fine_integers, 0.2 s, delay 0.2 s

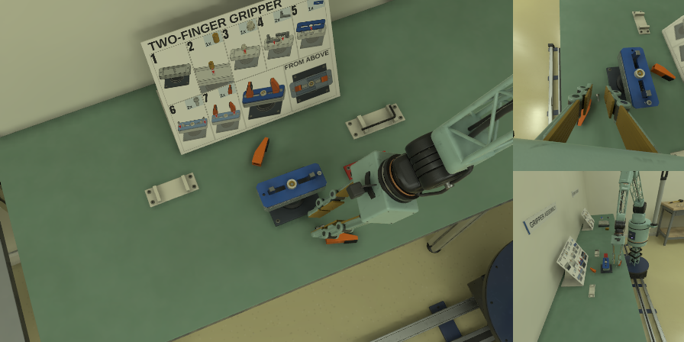R 753 366 57, 39 32 -86, 63 -78 0, 33. Base. Camera 680 740 1244, 20 -31 -93, -85 -52 -1
75334,36591,5747,-27075,-9535,-7357,3321,0,0,0

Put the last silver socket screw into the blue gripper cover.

75345,36704,5577,-27155,-9514,-7319,3321,-3,2,0
